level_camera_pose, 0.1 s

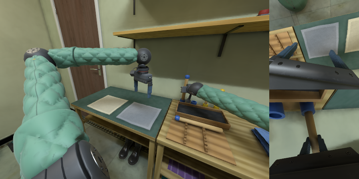R 426 318 779, 12 41 90, -99 0 14, 25. L 45 238 552, 0 100 0, -60 0 80, 110. Base. Camera 453, 0 37 93, 100 0 0
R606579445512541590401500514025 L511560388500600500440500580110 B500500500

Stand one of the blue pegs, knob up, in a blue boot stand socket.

R606581445512541590401500514001 L511559388500600500440500580110
